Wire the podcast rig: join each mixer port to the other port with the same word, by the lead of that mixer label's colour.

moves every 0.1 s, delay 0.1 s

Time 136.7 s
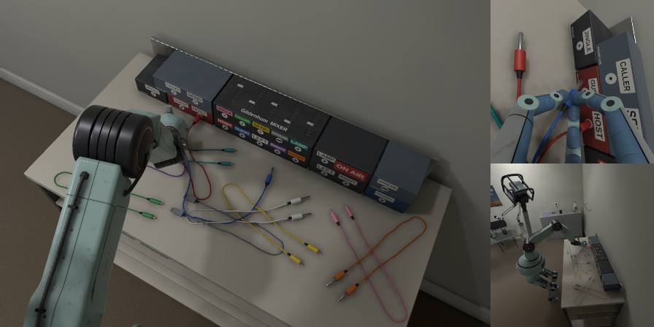C559 R447752440488557581582459541009t500486646i507504644m488509646e449642346

hold
R499499499
R500494497500502500500
R500489495500506500500
R500485496500511500500
R499486497499514500500
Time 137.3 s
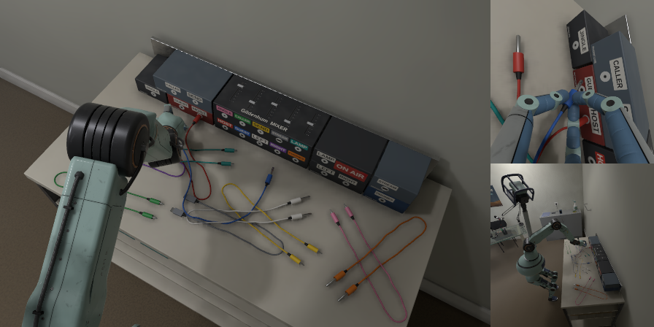C559 R447749439493557582584459536009t500486646i507504644m488509646e448639345

R498491502499517500500
R496499505500519500500
R494504504500519499500m503496498
R493508501499518499500t500504499i499499499m504495497
R492510498499519500500t500503499m503496498
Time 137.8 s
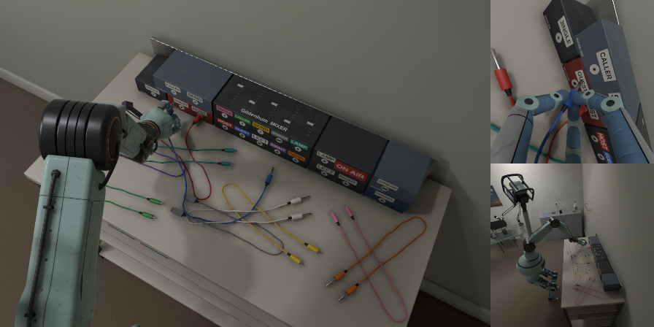C559 R446747440519558579591459508009t500486646i507505644m488509646e438637345

R492510498500519500500t500504499m504496498
R493512500500517500500t500505498i498499499m505495497
R497513503500514500500m506494496
R501513508499509500500t500503499i501500501m502496498
R505511511499505500500
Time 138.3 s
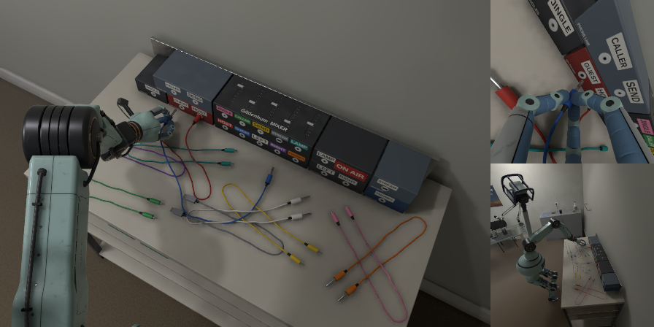C559 R444753440541558570590460481007t500486646i506504643m489509646e428644349

R505507510500502500500i500500501m503495498
R504504506t500502499i501501501m502496499
hold
R501500501
hold
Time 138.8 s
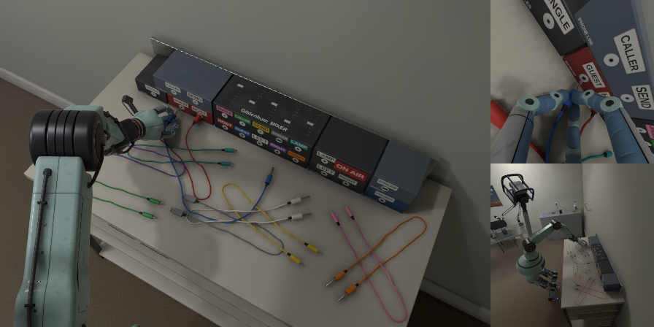C559 R445756444543559569589460479009t500486647i508504645m489509646e427649351

hold
R502500502
R503500504
R504500505
R504500507
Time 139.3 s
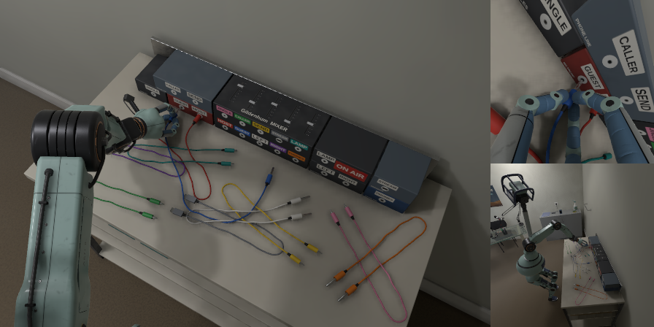C559 R446756445543559569589460479009t500486647i508504645m489509646e428650351

R505500508
R504501508501500500500
R504502505
R503502503t500503498i499500499m502496498
R502502502t500504498i498499499m504496498
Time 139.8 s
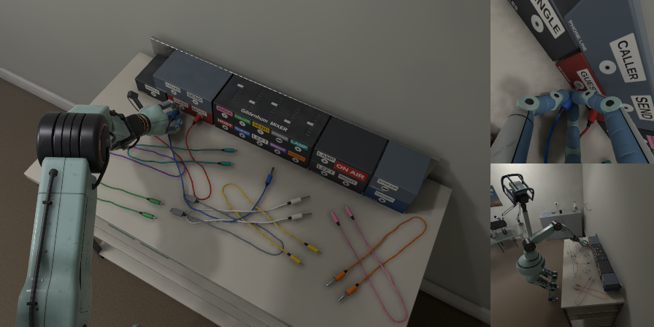C559 R448756448543558569589460478009t500486646i508504645m488509646e429652352

Rt500505498i498499498m504495497
Rt500505498i497498498m505495497
R501501501t500506497i497498498m506494496
R501502501501500499500t500505498m505495497
R501503500503498497500t500502500i499500500m502498500
R500505499506497495500t500499500i501501500m499501500
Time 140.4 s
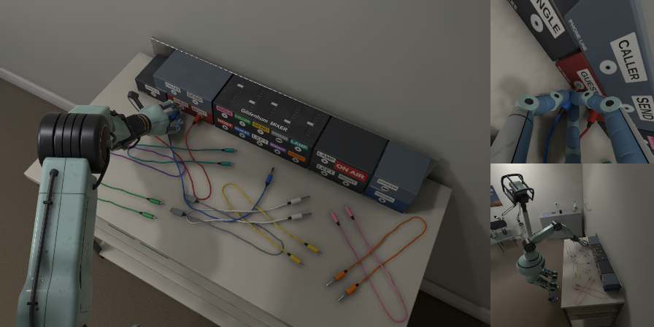C559 R449756449543558569589460478007t500486646i506504643m489508645e429653352

R500506498508496495500t500498500i502501500m498501500
R500506498508496495500
R500505499505497497500
hold
R500502500
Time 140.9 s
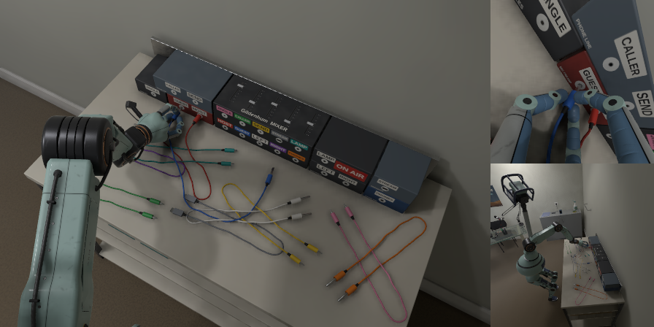C559 R448758448543546578587455479013t500484646i509506644m487510646e429657353

Rt500504501i504502503m501497501
Ri505502503
Rt500502500i504502502m502497501
Rt500502498i497498498m502498498
Rt500505497i490495495m506496496
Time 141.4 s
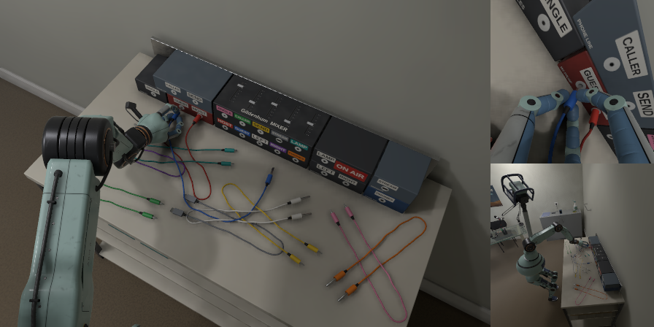C559 R448758448542545578587455479013t500486647i513508646m487509647e429657353

Ri490494495m507496496
Ri491495496m506497497
Rt500506497i490495495m508497496
Ri489494494m509496495
Rt500508496i488494493m510496495
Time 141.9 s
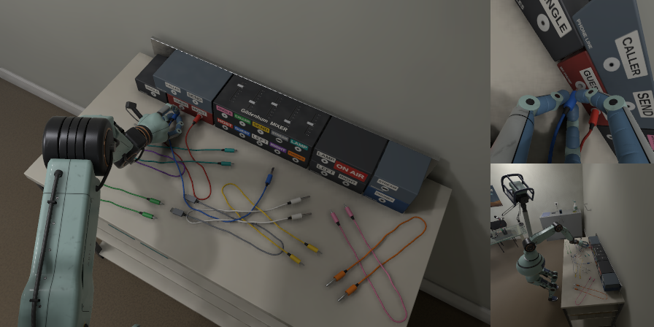C559 R448758448542545578587455479011t500487646i512507646m488508646e429657353

hold
Rt500510495i484491490m513494492
R500500500t500520488i473485479m525487482
R500499500t500528480i464480465m534481469
R500499500t500528480
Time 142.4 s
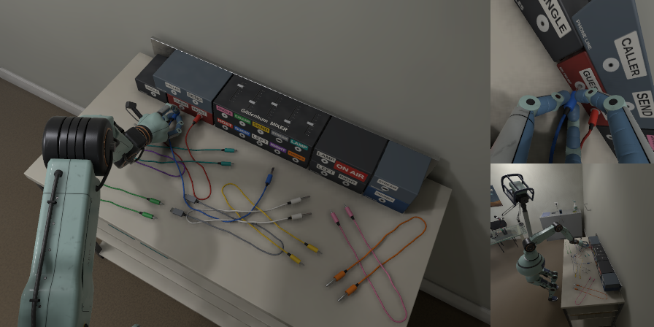C559 R448758448543545579587455479009t500489645i512506645m490509645e429657353

R500499501i463480464m532480470
R501501503t501526482m531479471
R502501505t501526482
R504501508t501526482i463481465
R506502511
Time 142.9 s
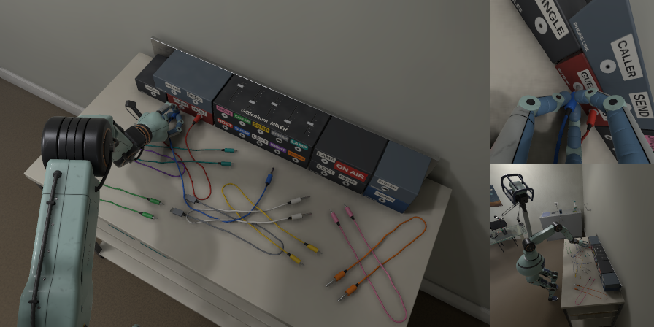C559 R448757449543545578587455479008t500489645i511506644m491509644e429657353

R508502514t500527480i466481469m532478470
R510502516
R509501515
R509501515
R509501515
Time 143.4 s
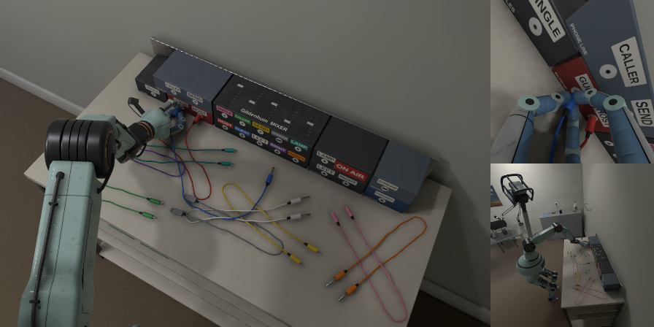C559 R450757452543545578587455479008t500488645i510505644m489507644e430659353

hold
hold
hold
R502500503
R501501500
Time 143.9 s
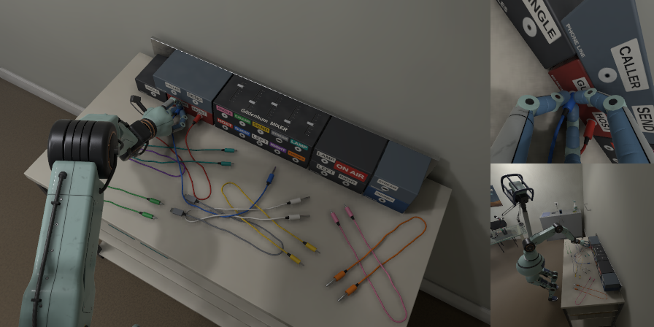C559 R451757453543545578587455479008t500488645i510505644m490507644e430660354

R500500499
R500500499t500523486i473485479m526483479
Rt500508496i490494494m510493495
Rt500499500i501500500m499500500
Rt500497500i502502500m497501500
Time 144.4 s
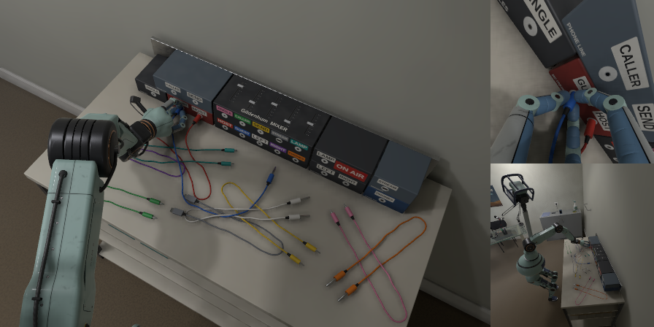C559 R451757453543545579587455479009t500487645i511505645m490508645e430659354

Rt500497500i502502500
hold
Ri501501500m499500500
hold
Rt500499500i501501500m499500500
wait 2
R498494497
R496487492500501500500t500494500i506504501m494503501
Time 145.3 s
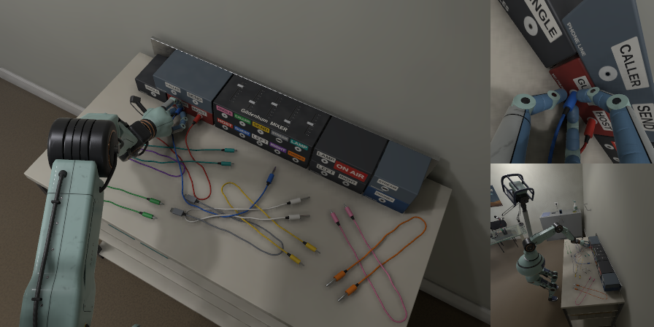C559 R451757453542546578587455479017t500483646i514507644m486509645e430659354

R496478487498502500500t500485501i514508502m486508502
R500473482496504499500t500485501i514508502m486507502
R514477476492509499500i510506501m490505501
R528486472489512499500t500496500
R537494469487514499500
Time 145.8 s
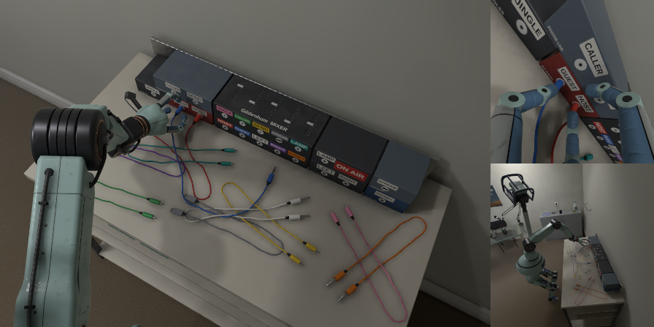C559 R452747444548550572585453476047t500468647i527515647m473516647e430646349

R542498467486515499500i501501500
R544499466486515500500
R545500466487515502500
R545500466487515503500
R544500466487515504500
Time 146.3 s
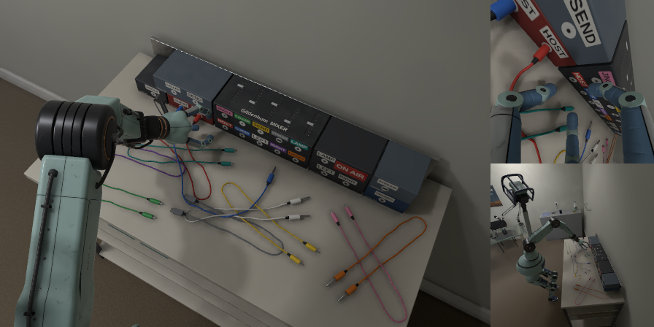C559 R475745426563563544577446467051t500466646i529517647m471517647e437638346

R543502468487514504500
R540505472489512504500
R531514481492509503500
R520522491496505502500
R510523498
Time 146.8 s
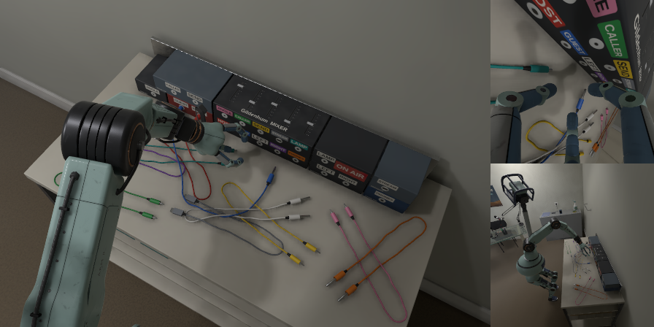C559 R497748411566574516573443461051t500466646i529517647m471517647e448638344

R503518499
R497511496
R493505491
R490501487t500498501
R488499486t500496501
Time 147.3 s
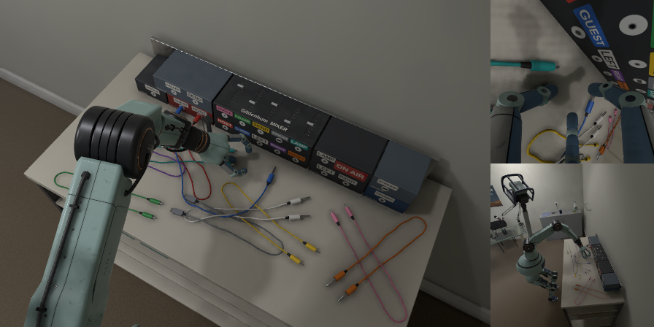C559 R498756408565574514572444460050t500469646i529517647m471517647e449643346

R492490491
R498480497t500496501
R500475500t500499500
R500476501t500501500
R500485501
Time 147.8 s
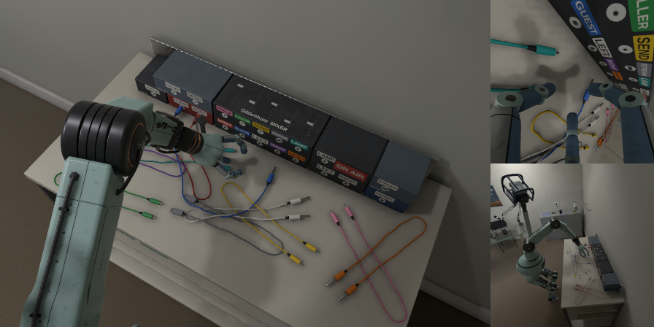C559 R495749404565574514573444461052t500465647i529517647m471517647e447635343

R500495500
hold
hold
R503500496501502499500t500512500i490494500m511494500
R507501489503504498500
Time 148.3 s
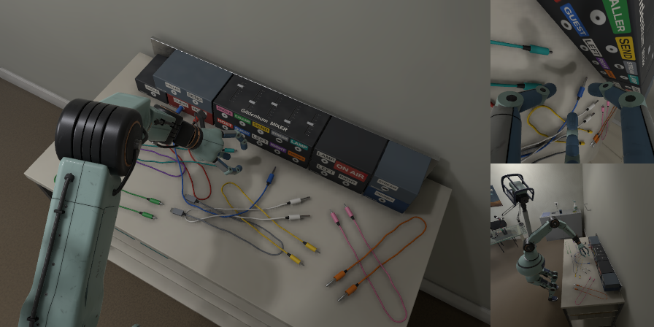C559 R495745404566574514572443460051t500466647i529517647m471517647e447633341

R512501480506507497500t500511500i490494500m510494500
R516502472509510496500t500506498i493496497m507495497
R519502467510512496500t500503500i497498500m502498500
R520502466511512495500t500506498i493496497m508495497
R521503464511513494500t500500501i500500501m499501501
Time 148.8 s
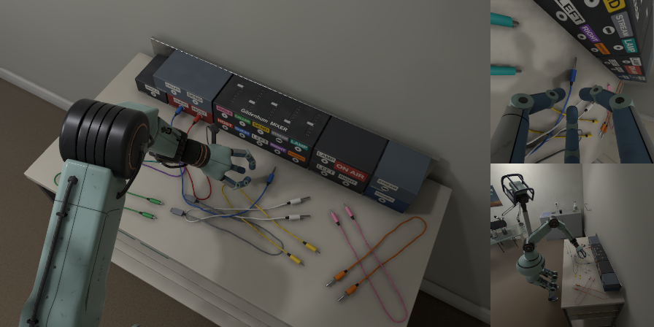C559 R504746391572568512561447441023t500480646i517510646m483509646e450630339

R520503464511513495500
R521503465511513495500
R521504468510512495500
R521507473508510495500
R520508480505507496500
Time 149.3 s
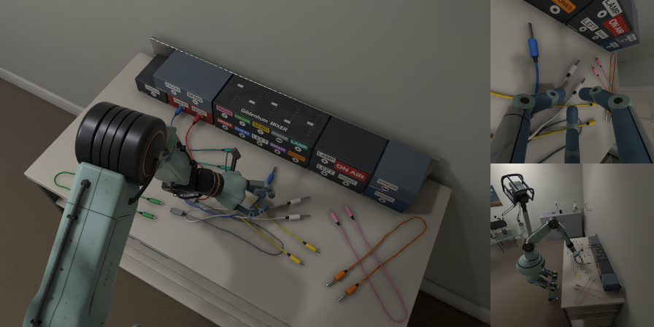C559 R516748373580559508540457419023t500480647i517510646m483510647e456630337

R516507490503504498500
R511506496
hold
R502501500
hold
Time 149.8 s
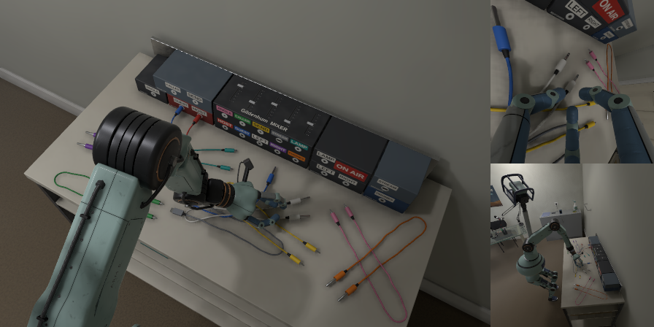C559 R522751369582557506535459416023t500480647i517510646m483510647e461634338

R500500500
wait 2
R506502500
R513505499500499500500
R520510497500498500500
R523513497500497500500
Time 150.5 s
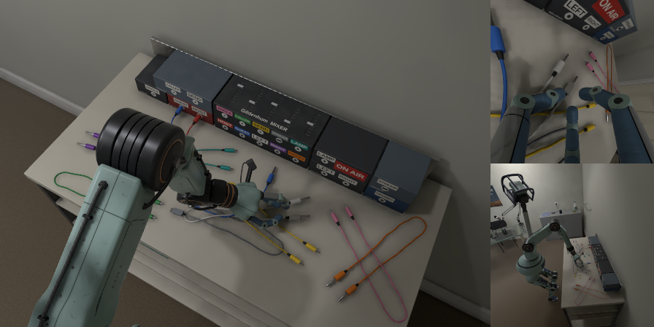C559 R525752369582557507536459416023t500480647i517510646m483510647e463635337

R518515498
R510514498
R504511500500499500500
R502507500t500505500i496498500m504497500
R501506500
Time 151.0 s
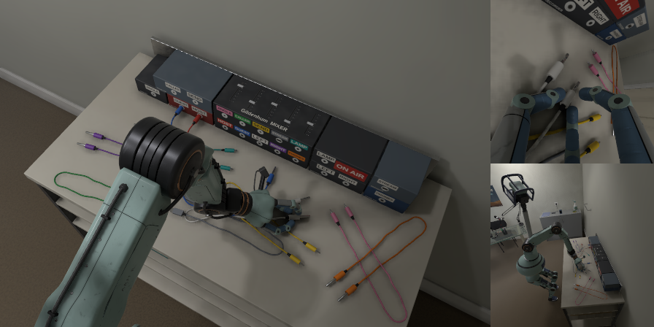C559 R533759368582557509538459417023t500480647i517510646m483510647e469641338

R500506500t500505500m504497500
Rt500500501i496498500m499499500
Rt500498501
R501503499i496498500
Rt500502499i498499498m503495498
